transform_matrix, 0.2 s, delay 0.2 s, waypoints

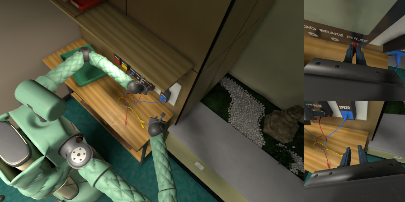R 607 -341 225, 65 33 -68, 45 -89 0, 22. L 764 -86 178, 71 2 -70, 2 -100 0, 11. Base. Camera 21 -647 1501, 44 29 -85, 68 -73 10
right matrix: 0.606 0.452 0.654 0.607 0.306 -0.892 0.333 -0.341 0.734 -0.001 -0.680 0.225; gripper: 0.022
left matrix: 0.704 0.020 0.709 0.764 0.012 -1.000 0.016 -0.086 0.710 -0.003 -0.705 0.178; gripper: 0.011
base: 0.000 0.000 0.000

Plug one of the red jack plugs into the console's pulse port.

right matrix: 0.613 0.438 0.657 0.607 0.297 -0.899 0.322 -0.341 0.732 -0.002 -0.681 0.226
left matrix: 0.701 0.019 0.713 0.764 0.012 -1.000 0.014 -0.086 0.713 -0.001 -0.701 0.176; gripper: 0.022
base: 0.000 0.000 -0.001
